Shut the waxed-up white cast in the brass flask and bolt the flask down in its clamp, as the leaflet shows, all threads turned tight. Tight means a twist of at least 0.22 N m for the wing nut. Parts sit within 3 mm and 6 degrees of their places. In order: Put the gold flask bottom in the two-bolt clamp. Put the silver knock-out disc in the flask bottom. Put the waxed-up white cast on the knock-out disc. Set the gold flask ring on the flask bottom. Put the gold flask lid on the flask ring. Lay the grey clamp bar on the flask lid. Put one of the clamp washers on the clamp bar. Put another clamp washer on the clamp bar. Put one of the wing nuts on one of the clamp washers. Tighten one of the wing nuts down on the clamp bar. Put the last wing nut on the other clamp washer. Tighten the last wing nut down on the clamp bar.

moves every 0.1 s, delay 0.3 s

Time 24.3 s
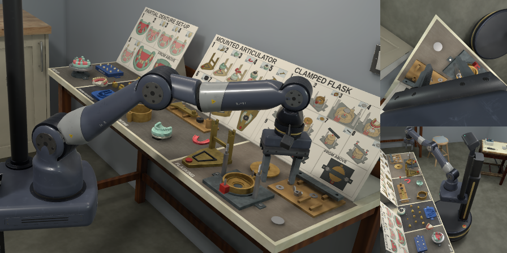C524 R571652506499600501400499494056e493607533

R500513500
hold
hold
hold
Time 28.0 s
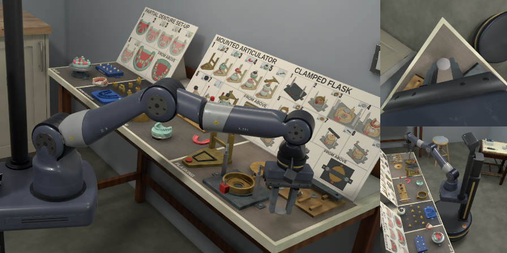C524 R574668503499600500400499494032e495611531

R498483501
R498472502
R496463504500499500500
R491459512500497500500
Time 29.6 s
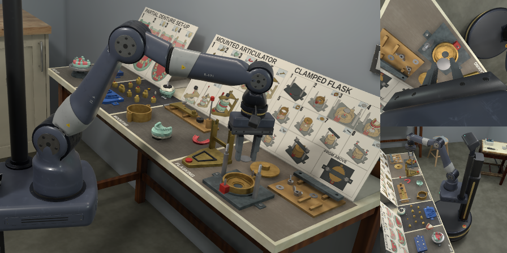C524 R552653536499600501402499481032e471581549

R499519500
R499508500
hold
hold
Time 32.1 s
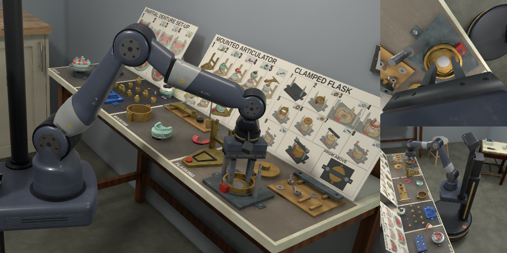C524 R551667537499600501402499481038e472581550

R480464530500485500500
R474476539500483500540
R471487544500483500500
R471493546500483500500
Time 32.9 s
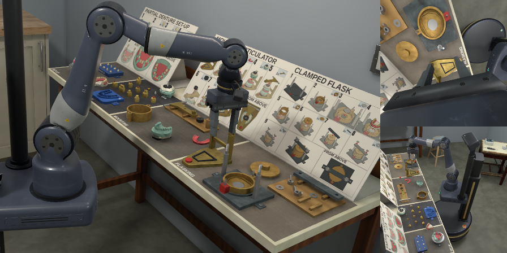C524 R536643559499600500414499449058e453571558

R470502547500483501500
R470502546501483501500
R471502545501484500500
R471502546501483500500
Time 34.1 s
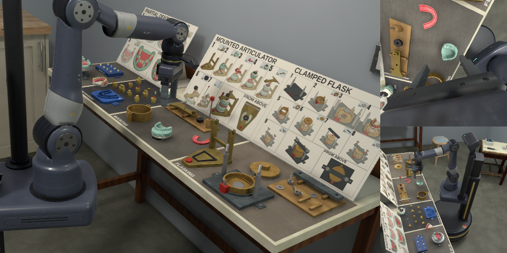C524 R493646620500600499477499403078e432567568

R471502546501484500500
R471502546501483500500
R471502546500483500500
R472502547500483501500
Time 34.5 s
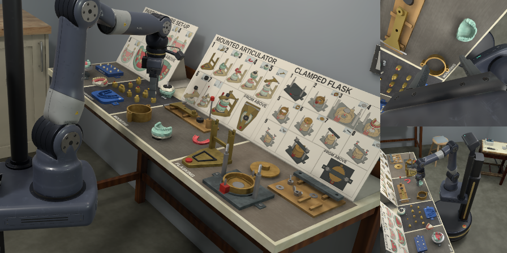C524 R481647638500600498499498400078e432567573

R472502546501484501500
R471502546501484500500
R471502545501483500500
R471502545500483501500
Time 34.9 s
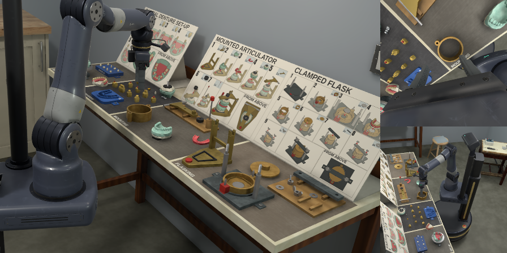C524 R466648660500600498528498404078e433571587

R472502545500484501500
R471502546501483500500
R471502545501483500500
R471502545500484500500
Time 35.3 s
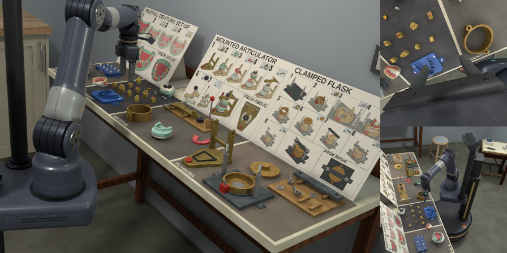C524 R452649679500600498551498414078e432577602

R471504545500484500500
R471505545500483501500
R472507543500483501500
R474511542501484500500
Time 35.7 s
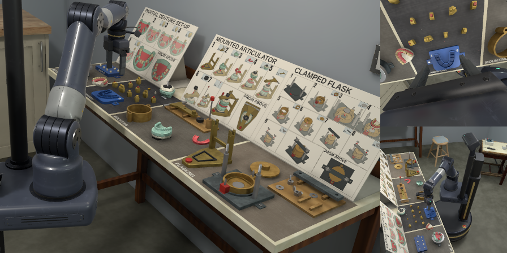C524 R439650699501600498571498429078e428589618

R476519537501486500500
R480526529501487500500
R489525517501492500500
R496519507
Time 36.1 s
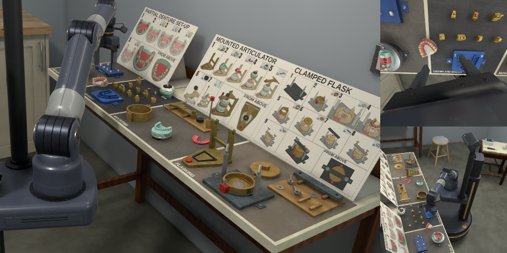C524 R426654718501600498586499449078e423611637

R500511502500500501500
hold
hold
hold
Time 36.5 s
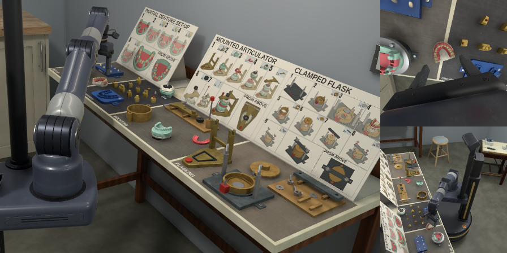C524 R421664724501600499591499458078e421620641

hold
R500499498
R501499497
hold
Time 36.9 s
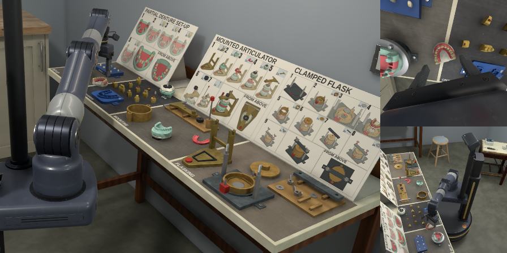C524 R421665725500600498591499458078e421621642

hold
hold
R501503498
R501506498500499500500
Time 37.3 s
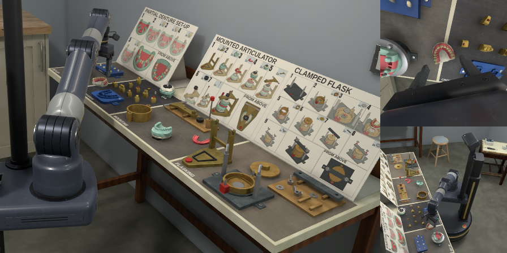C524 R422665724500600498591499458078e422620641

R501507498
R501507498500499499500
R501508499
R500509499500499500500
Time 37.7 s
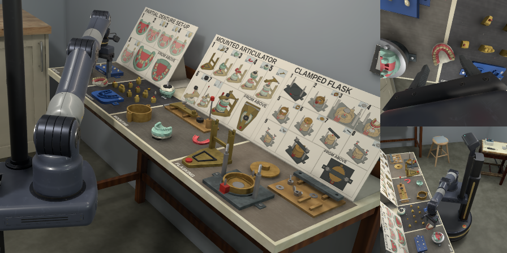C524 R422667724500600498591499459078e422618641

R500509499
R500507499
R500507499
R500507499
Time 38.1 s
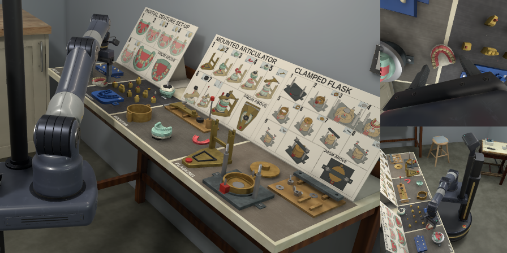C524 R422671724500600498591499460078e422617640

hold
hold
R500499499500500500460
R500499499500500500460
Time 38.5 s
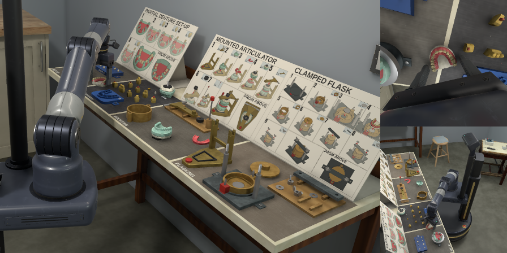C524 R422674724500600498591499460078e422617640

R500500499501500500460
R500500498501500500460
R500500498500500500490
R500500499500500500490
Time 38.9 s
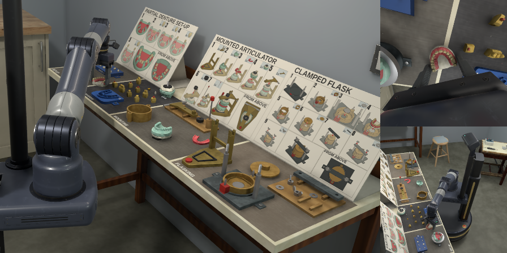C524 R422674724500600498591499460065e422617640

R500499499500500500490
R500497499
R500494499
R500492499
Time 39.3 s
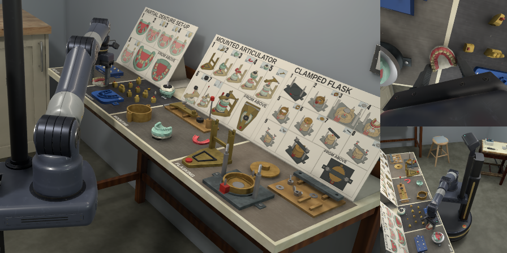C524 R422674724501600498591499460064e422616640

R500492499
R500492499
R500491499
R500491499
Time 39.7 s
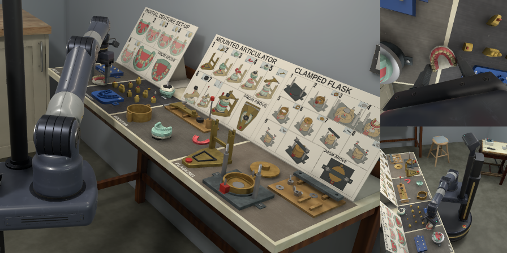C524 R422671724501600498591499460064e422617640

R500492498
R500493498
R500493499
hold
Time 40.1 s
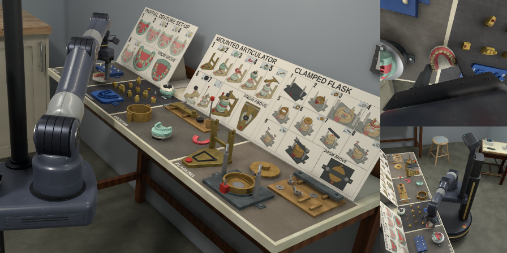C524 R422668724501600498591499460064e422617640

hold
hold
hold
R500491498
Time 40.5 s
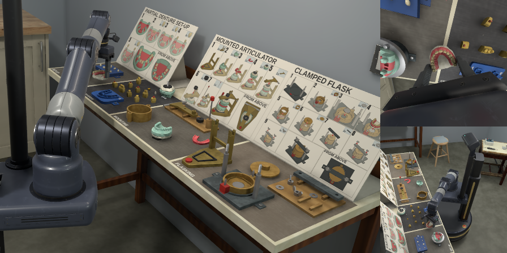C524 R422666724501600498591499460064e422618641

R500482497500501500500
R503474493500505500500
R507471488500510500500
R512476481500513500500
R515487475500514500500
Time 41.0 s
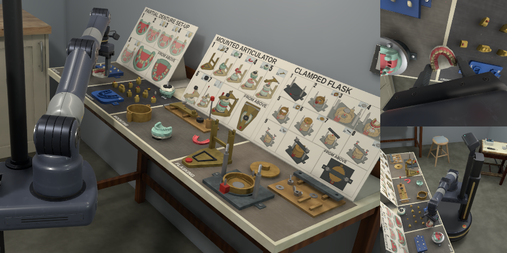C524 R422663724501600498591499459064e422619641

R518492470501515500500
R520494468501517500500
R521495467500517500500
R522496467500518500500
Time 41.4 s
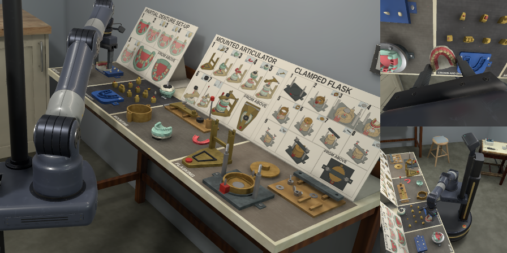C524 R427654717500600498583499444064e424606634

R521496466500518500500
R521496466500517500500
R521496467500517500500
R521496468500518500500
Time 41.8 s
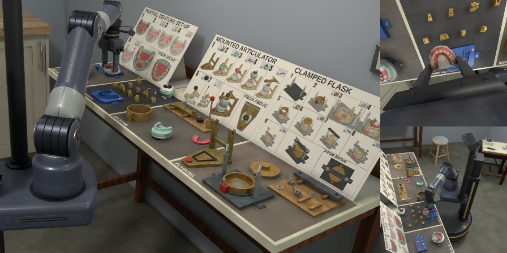C524 R437652703500600499565499424064e428590620

R521496467500518499500
R521496466500518499500
R521496466500518500500
R521497466500517500500
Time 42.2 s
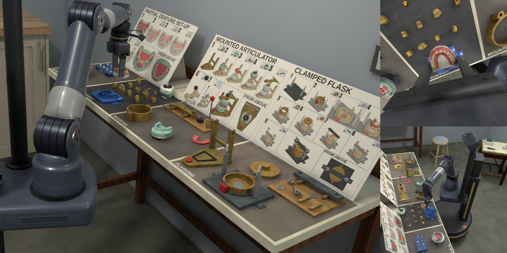C524 R446651690499600499542499409064e431581608

R521497466500517500500
R521496466500518500500
R521496467499518500500
R521497467499517500500
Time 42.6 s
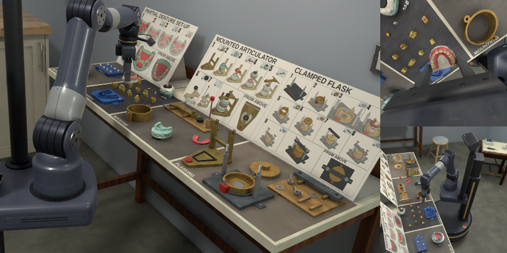C524 R456650676500600499517500401064e433575596

R521497467500517500500
R521496467500518499500
R521496466500518499500
R521496466500518500500
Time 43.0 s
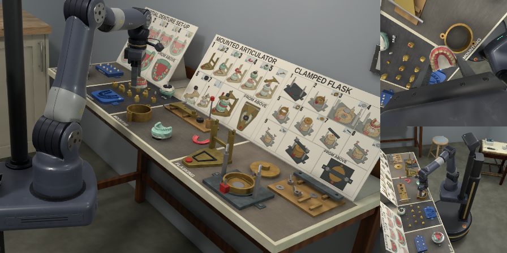C524 R467649660499600499487499401064e434570584

R521496467500517500500
R521497466500517500500
R521497466500518500500
R521496466499518500500
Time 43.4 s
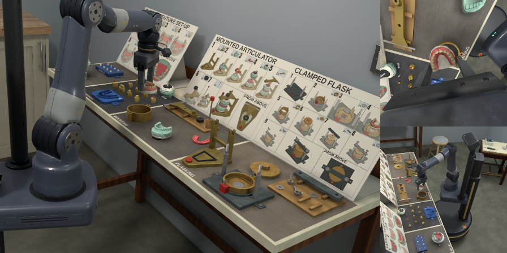C524 R476647648499600500463499407064e434569578

R521497467499517500500
R521497467500517499500
R521496467500518499500
R521497466499518500500
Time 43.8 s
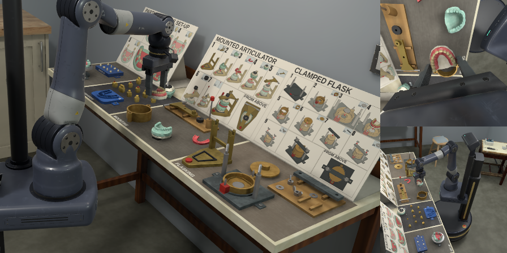C524 R486646634499600500440499420064e433567572

R521497466499518500500
R521497467500517500500
R521496466500517500500
R520497466500518500500
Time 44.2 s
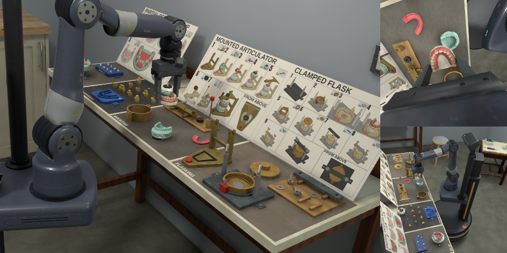C524 R496645620499600500420499439064e433567568

R520497467499518499500
R521497467499518499500
R521497467500517500500
R521497467500517500500
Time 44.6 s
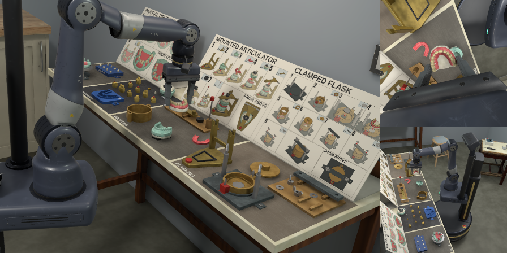C524 R506644607498600500407499463064e435567566

R521497467499517500500
R520497467499518500500
R520497467500518500500
R520496467500517499500
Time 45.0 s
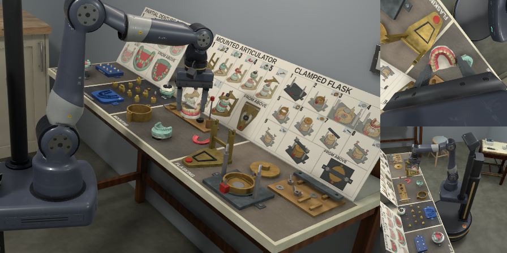C524 R516643593499600501401499489064e439567564

R521497466499518500500
R521497467499518500500
R521497467500517500500
R520497466500517500500
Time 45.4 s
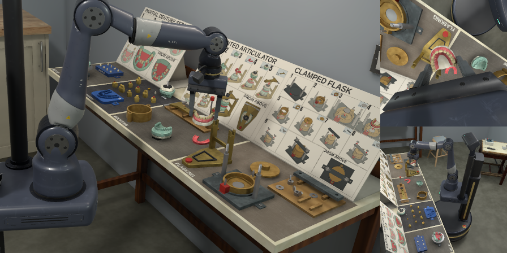C524 R526642579499600501401498516064e445569563

R520497467499518500500
R520497468499518499500
R520497467500518500500
R520497466500518500500
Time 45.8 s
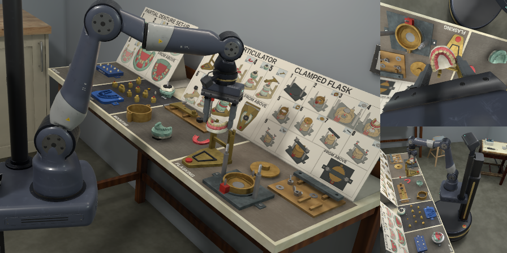C524 R537640563498600501411498545064e455572559

R520501468499517500500
R520505469499517500500
R516516473500515500500
R511529481500511499500
